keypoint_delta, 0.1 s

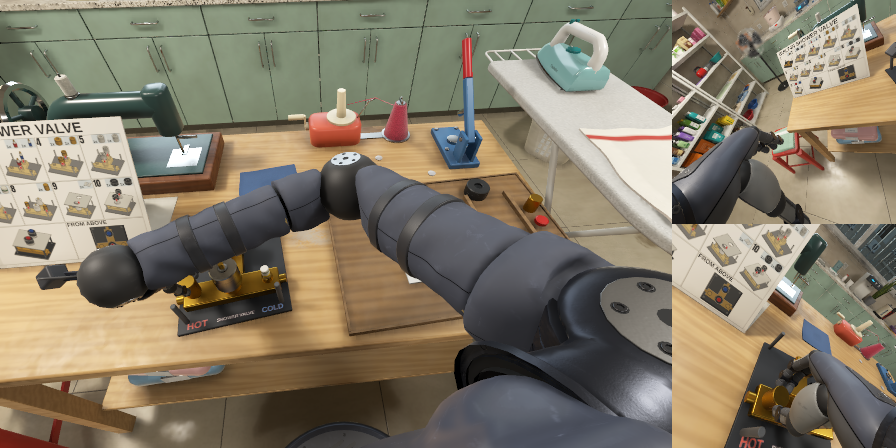R -281 515 291, -1 100 -1, -5 1 100, 21, tips 12 28 124, 24 64 125, 5 63 125, -10 43 56, -22 42 51. L -524 279 -102, 0 100 0, 65 0 -76, 96, tips 15 12 123, 21 -106 124, 4 -106 125, -13 -107 122, -28 -104 102. Base. Head -30 50. Camera 593, 0 77 64, 100 0 0

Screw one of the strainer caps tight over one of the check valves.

R496500500489500518514500484t510534486i497483494m500486493r500499500l501500500 L498501500501500501501500501t500500500 B500500500
